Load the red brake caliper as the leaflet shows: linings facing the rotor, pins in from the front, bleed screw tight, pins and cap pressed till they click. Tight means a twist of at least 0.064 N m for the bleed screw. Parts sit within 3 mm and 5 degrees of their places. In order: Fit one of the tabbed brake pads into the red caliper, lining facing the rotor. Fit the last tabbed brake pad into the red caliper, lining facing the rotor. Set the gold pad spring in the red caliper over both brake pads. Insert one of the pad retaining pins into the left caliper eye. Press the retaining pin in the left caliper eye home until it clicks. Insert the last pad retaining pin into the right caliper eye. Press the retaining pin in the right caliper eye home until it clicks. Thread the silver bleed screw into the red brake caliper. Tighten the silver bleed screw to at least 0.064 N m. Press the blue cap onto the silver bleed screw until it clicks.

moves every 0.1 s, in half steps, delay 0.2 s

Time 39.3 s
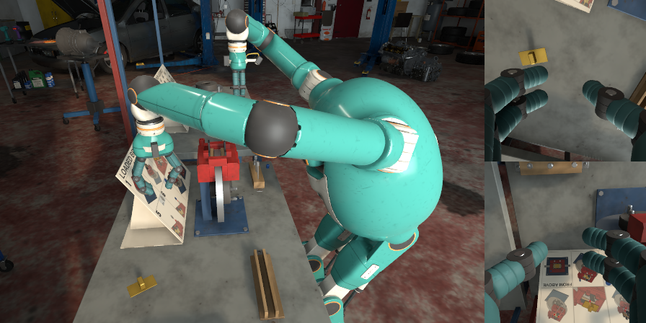C530 R493583508500600500512500401030t500476646i512522646m488522646e520546574 L443614401497600499592503539029t500524645i512477646m488477646e509558363

L463606448500484500500
L469614459500486500500
L476616468500488500500
L483616477500490500500
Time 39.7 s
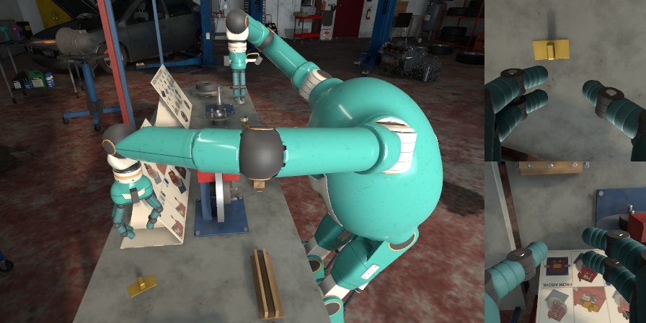C530 R493583508500600500512500401030t500476646i512522646m488522646e520546574 L434637388499600500587501550029t500524645i512477646m488477646e505571366

L490600486500492500500
L497574495500494500500
L498542500
L500516500
